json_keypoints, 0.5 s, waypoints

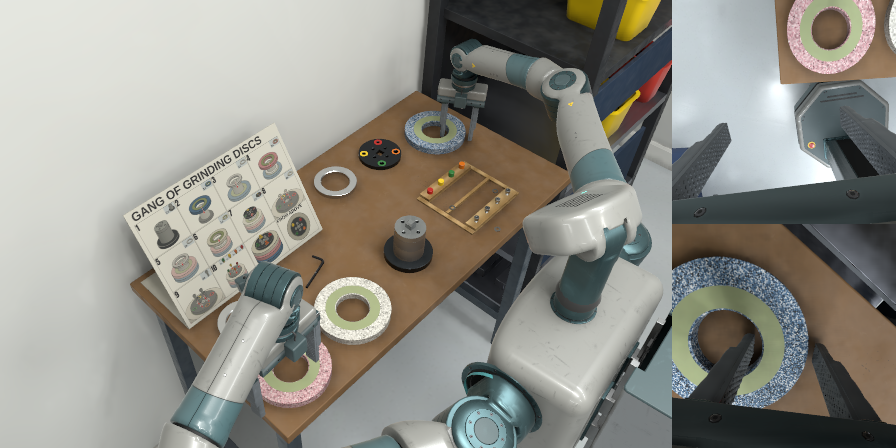R 654 -676 17, 0 0 -100, -90 -43 0, 68. L 394 301 228, 0 0 -100, 0 -100 0, 128. Base. Camera -75 694 1275, 45 -51 -73, -77 -64 -2
{"right": {"points": [654.5, -676.2, 136.6, 694.0, -657.0, 16.6, 614.4, -694.5, 16.6]}, "left": {"points": [393.7, 301.1, 347.9, 393.8, 227.5, 227.7, 393.6, 375.5, 228.2]}, "base": [0.0, 0.0, 0.000]}

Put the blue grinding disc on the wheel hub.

{"right": {"points": [654.5, -675.8, 135.1, 682.0, -662.7, 15.1, 627.1, -688.9, 15.1]}, "left": {"points": [394.3, 302.5, 347.9, 393.6, 228.1, 228.1, 393.5, 376.1, 227.7]}, "base": [-0.2, 0.2, 0.000]}
